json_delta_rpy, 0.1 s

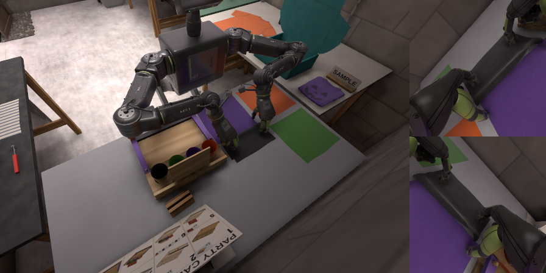R 434 -82 23, -5 1 -100, 97 24 -5, 70, tips 15 4 125, 24 90 126, 6 89 125, -10 40 67, -21 39 60. L 435 106 21, -5 0 -100, -97 24 5, 70, tips 15 -4 124, 24 -89 126, 7 -89 125, -10 -40 66, -21 -39 60. Base. Camera 758 -413 725, -47 31 -83, 53 85 1

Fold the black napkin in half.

{"right": {"position": {"x": -0.2, "y": 0.0, "z": -0.4}}}
